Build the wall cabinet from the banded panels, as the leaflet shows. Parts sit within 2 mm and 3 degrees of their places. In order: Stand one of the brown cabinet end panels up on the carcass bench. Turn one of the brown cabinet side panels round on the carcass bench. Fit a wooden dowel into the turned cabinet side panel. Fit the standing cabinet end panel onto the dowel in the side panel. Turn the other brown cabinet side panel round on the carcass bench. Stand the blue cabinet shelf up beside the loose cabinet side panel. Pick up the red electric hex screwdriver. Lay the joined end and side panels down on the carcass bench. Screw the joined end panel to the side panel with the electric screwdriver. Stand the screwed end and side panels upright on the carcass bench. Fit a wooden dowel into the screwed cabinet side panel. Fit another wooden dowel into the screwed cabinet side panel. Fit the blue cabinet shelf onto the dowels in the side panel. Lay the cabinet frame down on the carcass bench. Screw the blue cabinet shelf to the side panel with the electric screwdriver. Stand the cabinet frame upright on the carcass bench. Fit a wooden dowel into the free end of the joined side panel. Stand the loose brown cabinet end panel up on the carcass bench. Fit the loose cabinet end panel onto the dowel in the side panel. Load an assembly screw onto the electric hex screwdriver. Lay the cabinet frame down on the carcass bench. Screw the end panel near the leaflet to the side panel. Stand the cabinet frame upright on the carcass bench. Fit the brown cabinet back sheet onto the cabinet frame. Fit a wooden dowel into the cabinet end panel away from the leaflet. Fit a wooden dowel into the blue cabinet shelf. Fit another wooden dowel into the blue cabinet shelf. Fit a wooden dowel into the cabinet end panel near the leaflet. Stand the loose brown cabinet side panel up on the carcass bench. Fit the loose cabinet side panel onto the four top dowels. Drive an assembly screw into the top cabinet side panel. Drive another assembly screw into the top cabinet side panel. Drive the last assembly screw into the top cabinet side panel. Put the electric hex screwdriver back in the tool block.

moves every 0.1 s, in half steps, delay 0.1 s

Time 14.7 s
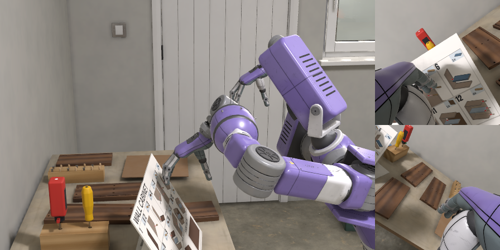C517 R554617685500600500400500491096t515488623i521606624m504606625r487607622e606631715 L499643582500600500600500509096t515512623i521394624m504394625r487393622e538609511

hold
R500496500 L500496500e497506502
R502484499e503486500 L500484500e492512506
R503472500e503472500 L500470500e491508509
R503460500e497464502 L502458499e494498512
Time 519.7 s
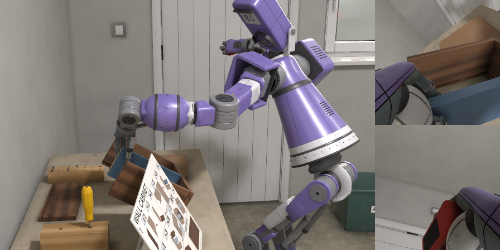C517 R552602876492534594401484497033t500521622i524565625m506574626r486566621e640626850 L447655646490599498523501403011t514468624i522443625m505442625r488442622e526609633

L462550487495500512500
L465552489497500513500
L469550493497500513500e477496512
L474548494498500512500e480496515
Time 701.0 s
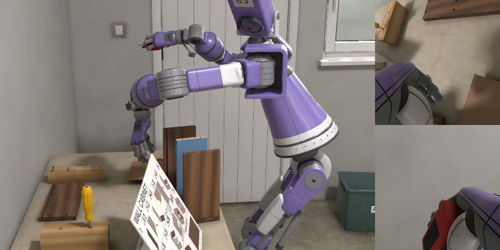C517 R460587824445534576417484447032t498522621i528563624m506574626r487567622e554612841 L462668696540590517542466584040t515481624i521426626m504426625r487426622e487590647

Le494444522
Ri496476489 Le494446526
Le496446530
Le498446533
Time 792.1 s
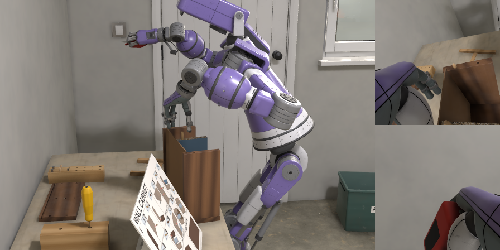C517 R439586840443534575418483445033t496521621i521565624m504574626r484567622e533612859 L492628656507600501571495430071t515496625i524411626m506410625r490460566e571607623

L483500519
L483500517
L483502517
L487502513
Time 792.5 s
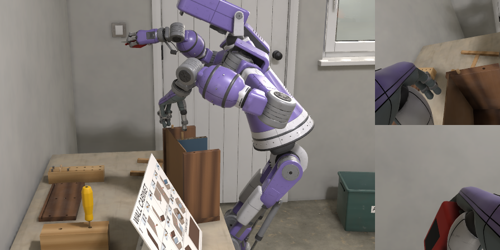C517 R439586840443534575418483445033t496521621i521565624m504574626r484567622e533612859 L488628660507600501571495430071t515496625i524411626m506410625r490460566e566605621

L496500506
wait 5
L500500500
hold
hold
L498508500
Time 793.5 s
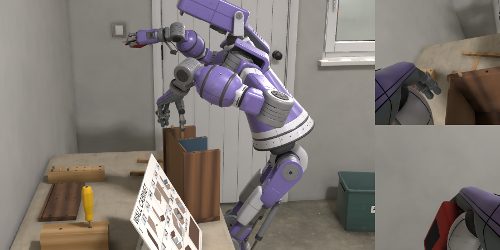C517 R439586840443534575418484445033t496521621i521565624m504574626r484567622e533612859 L487628661507600501571495430071t515496625i524411626m506410625r490460566e564604621

L496516500
L498520500
L500520500t500499500
L500522500
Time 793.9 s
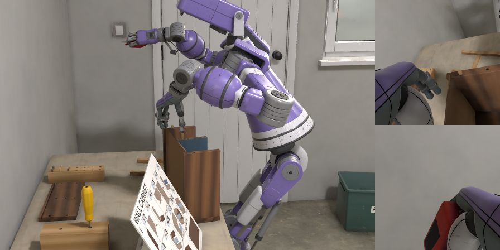C517 R439586840443534575418483445033t496521621i521565624m504574626r484567622e533612859 L486630661507600501571495430071t515497624i524411626m506410625r490460566e565604621

L500526498e512512505
L502530498t501497500e514514507
L502532498t501496501e516512507
L502536498t501495501
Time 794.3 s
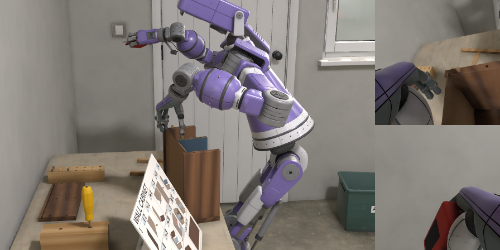C517 R439586840443534575418483445033t496521621i521565624m504574626r484567622e533612859 L486633662508600499571494430073t515499624i524411626m506410625r490460566e564604621

L502538498
L502534498t501494501
Lt501493501
Lt501492502
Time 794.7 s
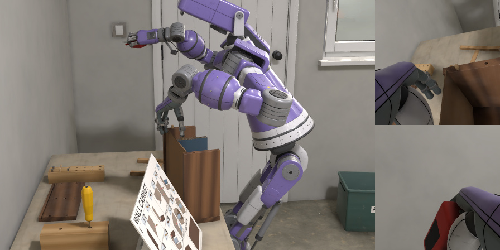C517 R440587841443534575418483445033t496521621i521565624m504574626r484567622e533612859 L486635662509600497571492430073t515499624i524411626m506410625r490460566e564603620

Lt501491502
hold
Lt501489502
L504522494t501490501i500503500m500504500
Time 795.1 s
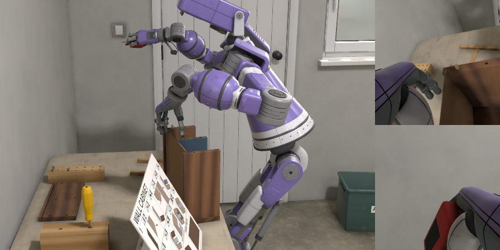C517 R440587841443534575418483445033t496521621i521565624m504574626r484567622e533612859 L486635662510599497571491430075t514500624i524411626m506410625r490460566e563603620

L504504496508500505500t501487501i500509500m500510500
L502482498506498504500t501486500i500511500m500512500
L498458500504500504500t500488500i500511500m500512500e490500499
L485448509500498502500t500504500i500512500m500512500e471494490
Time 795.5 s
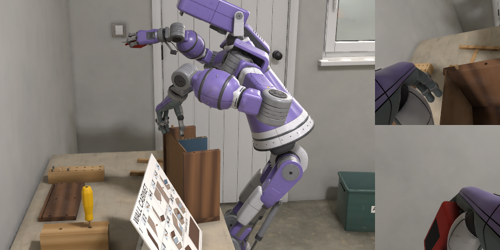C517 R439586840443534575418484445033t496521621i521565624m504574626r484567622e532612859 L486633661510599497571491430058t515492625i524419626m506419625r490460566e564603620

L458464523500488502500i500513500m500512500e447480484
L432488533500482502500t500504500
L417506540500480502500t501484499i499502499m500501499r500500499
L411514544500478504500t500499500i500500499m501500500r500501500
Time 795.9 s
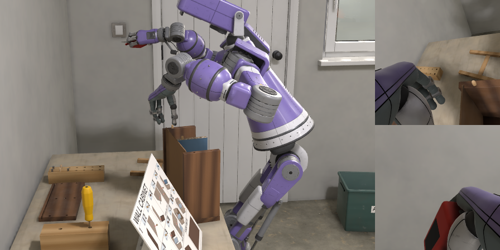C517 R439586840443534575418484445033t496521621i521565624m504574626r484567622e533612859 L478625666509600498576492436045t515494625i524434626m506434625r490460566e552598617

L409518544500476506500t500498500i500504500m500504500r500500501
L411518544500476506500t500497500i500503500m500504500r500500501
L411518544502476506500t500488500i500504500m500504500
L409520544502476506500t500485500
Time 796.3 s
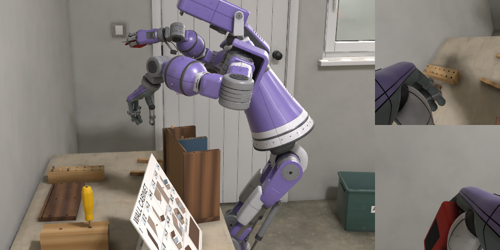C517 R439586840443534575418484445033t496521621i521565624m504574626r484567622e532612859 L458629675507600499586493450035t515487625i524437625m506437625r490460567e532589616

L411518544500478504500t500486500r500500499
L409518546500476504500t501483496i499508498m499508497r500500498e401468535
L409518546500476506500t500499500i500500501m499500500r500500499e407468544
L409516544500476506500t500497499i500501500m500501500
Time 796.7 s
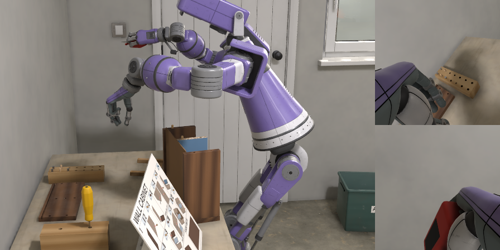C517 R439586840443534575418484445033t496521621i521565624m504574626r484567622e532612859 L438633685505600500594495466013t516468624i524440625m506440625r490460566e511582622

L409518544500476506500t499503502i500496501m501496502r500500501
L409518544500476506500
L409518544500478506500i500498500m500498500
L411518544500478506500e429496573
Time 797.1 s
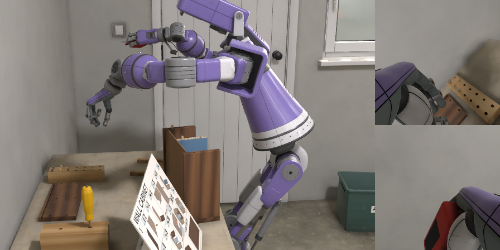C517 R439586840443534575418484445033t496521621i521565624m504574626r484567622e532612859 L418636695502600500599499484014t515468625i523439625m507439626r490460566e492578635

L411518544500476506500e432496582
L413518542500476504500
L417518540500478504500
L429514535500482504500
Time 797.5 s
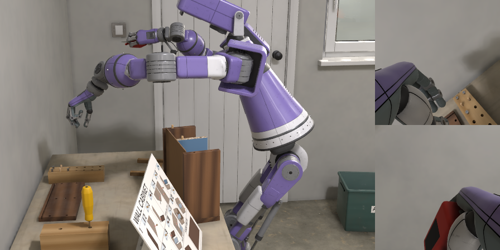C517 R439586840443534575418483445033t496521621i521565624m504574626r484567622e533612859 L398640705499600500600501501015t515469625i523438625m506438625r490460566e477578653

L446510526500486504500
L469506514498492504500
L488504505
L498500500500498502500
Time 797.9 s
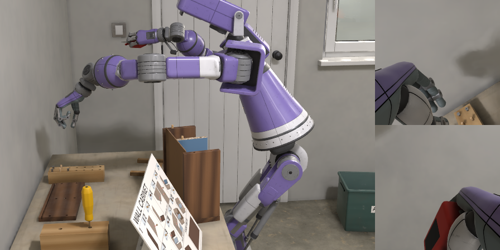C517 R439586840443534575418484445033t496521621i521565624m504574626r484567622e533612859 L386642711497600500599503511015t515469625i523438625m506438625r490460566e470581666

hold
hold
B502501499
B511503496
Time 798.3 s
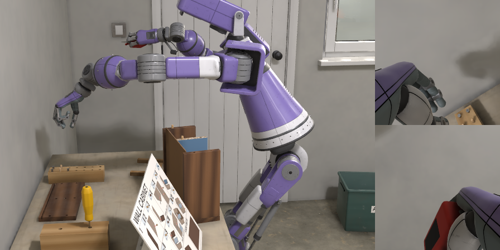C517 R439586840443534575418483445033t496521621i521565624m504574626r484567622e533612859 L386643711496600500599504512015t515469625i523438625m506438625r490460566e470581666

B522506492
B525507491
L492506500 B516504495
hold
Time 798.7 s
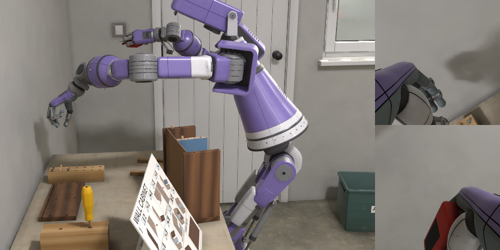C517 R433586842445534576417484447033t496521621i521565624m504574626r484567622e527612859 L377643713496600500599504510015t515469625i523438625m506438625r490460566e461581667

hold
hold
hold
hold
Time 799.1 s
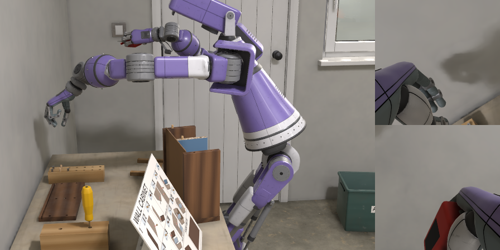C517 R434586842445534576417483447033t496521621i521565624m504574626r484567622e526612859 L377642714496600500599504510015t515469625i523438625m506438625r490460566e459581667

hold
hold
L502516500
L500538500
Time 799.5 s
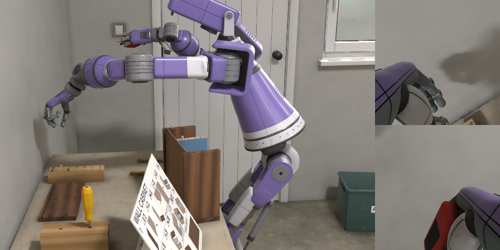C517 R433586842445534576417483447033t496521621i521565624m504574626r484567622e526612859 L376642714496600500599504510015t515469625i523438625m506438625r490460566e459581667

L500558500
L500570502
L502582500
L502584500e497538516
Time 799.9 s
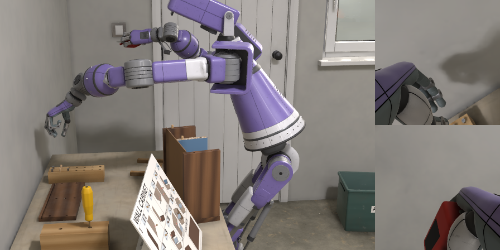C517 R433586842445534576417484447033t496521621i521565624m504574626r484567622e526612859 L376654714496600500599504510015t515469625i523438625m506438625r490460566e459588669

L502578500e497534518
L502570500
L500550500
L500534500
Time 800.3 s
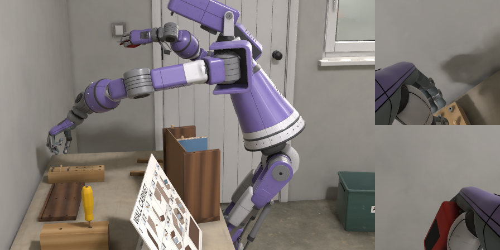C517 R433586842445534576417484447033t496521621i521565624m504574626r484567622e526612859 L377671714496600500599504510015t515469625i523438625m506438625r490460566e458596672

L500518500
hold
L500498500
hold
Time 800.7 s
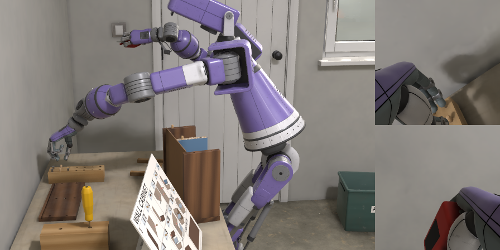C517 R433586842445534576417483447033t496521621i521565624m504574626r484567622e526612859 L377676714496600500599504510015t515469625i523438625m506438625r490460566e458599674

hold
hold
L500512500
L498524498
L498528498500500498500
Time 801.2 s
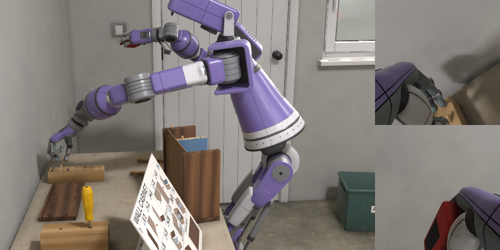C517 R433586842445534576417483447033t496521621i521565624m504574626r484567622e526612859 L377678714496600500599504510015t515469625i523438625m506438625r490460566e458600674

L500524500
L500520500
L502518500
Rt515548480r502496500 L500510500
